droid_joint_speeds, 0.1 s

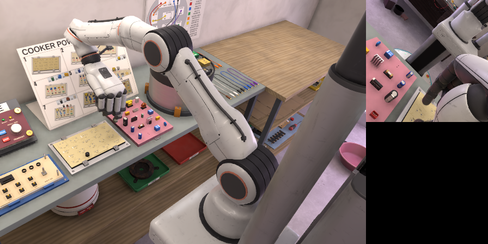R joints -3 52 61 -51 138 120, 610 19 75, -7 10 -99, -99 -15 6, 16, tips 22 39 177, 22 92 178, 9 61 105, -14 57 94, -31 55 84. Torso joints 471. Base. Camera -111 488 780, 49 -60 -64, -69 -71 15

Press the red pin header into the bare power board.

[0.25, 0.23, -0.41, -0.07, 0.31, -0.16, 0.98, 0.004, 0.023, 0.000, 0.000, 0.000, 0.000, 0.000, 0.000, 0.000, 0.000, 0.000, 0.000, 0.000, 0.000, 0.000, 0.000, 0.000, 0.000, 0.00]
